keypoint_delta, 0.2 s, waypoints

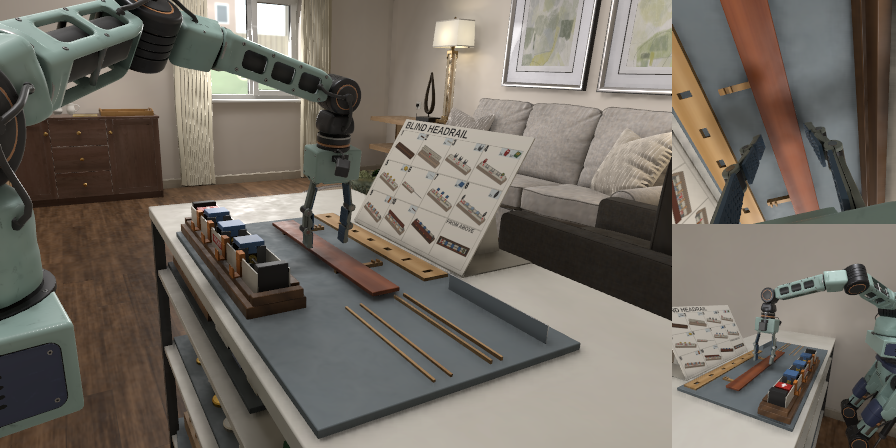R -13 310 968, -6 99 11, -88 0 -48, 67. Base. Camera 371, 1 28 96, 100 -2 0

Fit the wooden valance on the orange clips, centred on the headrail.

R501505500498500500498500500 B500500500
